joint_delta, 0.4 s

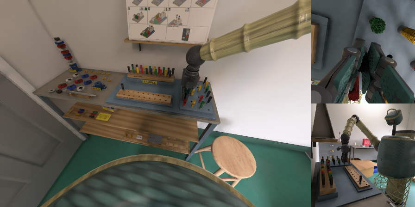R joints 140 22 45 117 -52 -56 61, 614 -34 66, 0 0 -100, 5 -100 0, 9. Torso joints 418. Base. Camera 127 20 486, 66 17 -73, 25 -97 0

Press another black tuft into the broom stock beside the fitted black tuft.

R511502505496513489493492
